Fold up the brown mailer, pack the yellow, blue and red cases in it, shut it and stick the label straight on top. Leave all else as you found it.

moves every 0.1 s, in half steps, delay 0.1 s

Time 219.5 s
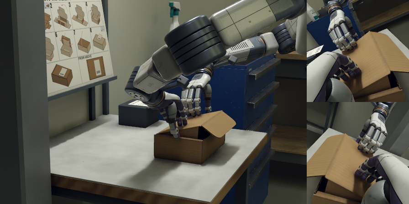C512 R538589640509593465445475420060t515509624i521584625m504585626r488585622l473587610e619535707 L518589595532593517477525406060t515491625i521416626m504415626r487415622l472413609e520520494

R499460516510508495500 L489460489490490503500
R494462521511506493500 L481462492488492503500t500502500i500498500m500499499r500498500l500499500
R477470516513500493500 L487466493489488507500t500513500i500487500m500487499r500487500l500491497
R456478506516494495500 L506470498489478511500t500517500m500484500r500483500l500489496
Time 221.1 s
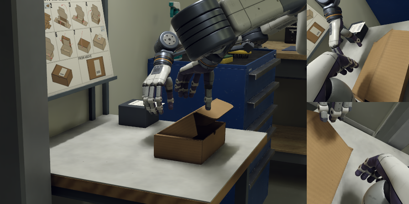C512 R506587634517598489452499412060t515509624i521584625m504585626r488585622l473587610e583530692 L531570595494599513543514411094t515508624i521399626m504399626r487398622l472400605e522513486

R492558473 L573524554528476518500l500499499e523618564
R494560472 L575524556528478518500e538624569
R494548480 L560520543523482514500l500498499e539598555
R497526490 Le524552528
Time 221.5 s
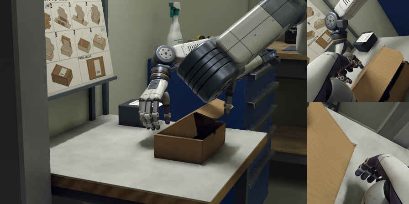C512 R505598629517598489452499412060t515509624i521584625m504585626r488585622l473587610e580535685 L545575606481594528554534423094t515508624i521399626m504399626r487398622l473402606e526535498

L506502505
hold
hold
R506502498 L500522500
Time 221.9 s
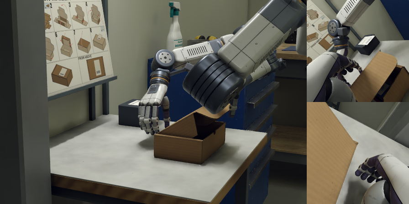C512 R504600628517598489452499412060t515509624i521584625m504585626r488585622l473587610e580536683 L547575608478593530555537425094t515508624i521399626m504399626r487398622l473399604e529542501

R512504495 L500546498498500498500
R515506493 L500562498496500496500
R513504491 L500558498496500496500e508508499
R513506491 L500542498e504504502
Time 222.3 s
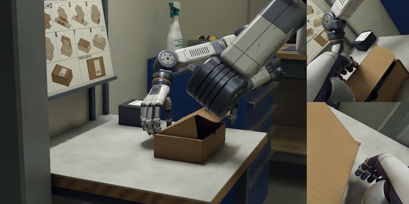C512 R506601627517598489452499412060t515509624i521584625m504585626r488585622l473587610e581537684 L547583608479593529555536425095t515508624i521398625m504399626r487398622l473399604e531543500

R513506493 L498524500
L488508505502500502500i499502500
L475504510506500503500
L465500511511500507500i500501499
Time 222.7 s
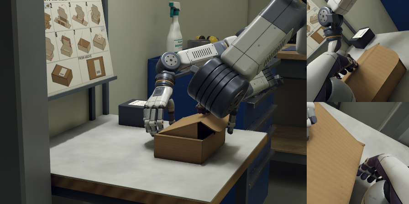C512 R509602626517598489452499412060t514510624i521584625m504585626r488585622l473587610e582538685 L546588608479593529555536425094t515508624i521399626m504399626r487398622l473399604e532544500

Rt501499500 L463498513515502511500i500499498
L465496515515508513500t499494502i500495499r500504500l500503501
L468496521513518511500t499490502i500499500m500502500
L470496527509528511500t499498501i500499500m500500499r500499500l499499499e476470496
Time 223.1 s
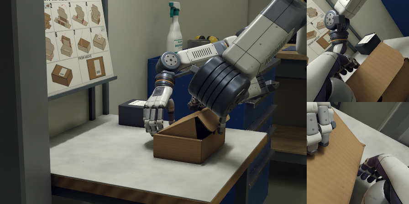C512 R508602626517598489452499412060t514509624i521584625m504585626r488585622l473587610e582538685 L538587611474588539548547426095t516508624i521398625m504399626r487401622l473404606e531542498

L474498528505534510500r500497500e470464501
L481500518494536504500t498502500m500499500l499495498e462452501
Rt502500501i501501501 L488500503484536497500l499496498e456438502
L493500493475534494500t497497500e447426510
